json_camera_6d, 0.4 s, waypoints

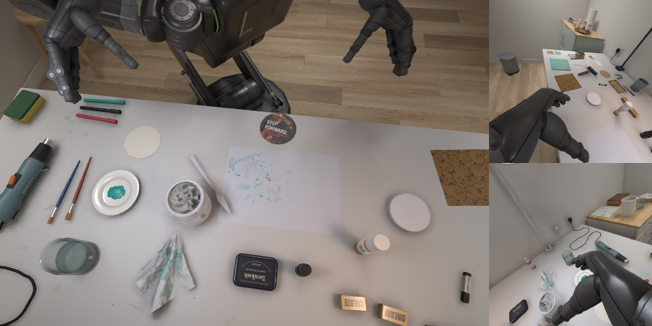R -243 -142 431, 46 84 28, -87 49 -5, 96, tips 15 -12 123, 21 106 124, 4 106 125, -13 107 122, -28 104 102. L 272 -206 529, -20 91 35, -98 -21 -3, 96, tips 15 12 123, 21 -106 124, 4 -106 125, -13 -107 122, -28 -104 102. Camera 1381, -4 -40 -91
{"right": {"position": [-0.243, -0.142, 0.431], "rotation": [0.178, 0.225, -0.958, -0.871, 0.489, -0.047], "gripper": 0.096, "thumb": [0.015, -0.012, 0.123], "index": [0.021, 0.106, 0.124], "middle": [0.004, 0.106, 0.125], "ring": [-0.013, 0.107, 0.122], "little": [-0.028, 0.104, 0.102]}, "left": {"position": [0.272, -0.206, 0.529], "rotation": [-0.041, 0.351, -0.936, -0.978, -0.206, -0.034], "gripper": 0.096, "thumb": [0.015, 0.012, 0.123], "index": [0.021, -0.106, 0.124], "middle": [0.004, -0.106, 0.125], "ring": [-0.013, -0.107, 0.122], "little": [-0.028, -0.104, 0.102]}}

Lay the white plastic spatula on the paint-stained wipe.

{"right": {"position": [-0.243, -0.142, 0.431], "rotation": [0.178, 0.225, -0.958, -0.871, 0.489, -0.047], "gripper": 0.090, "thumb": [0.015, -0.012, 0.123], "index": [0.018, 0.106, 0.124], "middle": [0.004, 0.075, 0.117], "ring": [-0.013, 0.080, 0.119], "little": [-0.027, 0.091, 0.106]}, "left": {"position": [0.272, -0.206, 0.529], "rotation": [-0.041, 0.351, -0.936, -0.978, -0.206, -0.034], "gripper": 0.096, "thumb": [0.015, 0.012, 0.123], "index": [0.021, -0.106, 0.124], "middle": [0.004, -0.106, 0.125], "ring": [-0.013, -0.107, 0.122], "little": [-0.028, -0.104, 0.102]}}
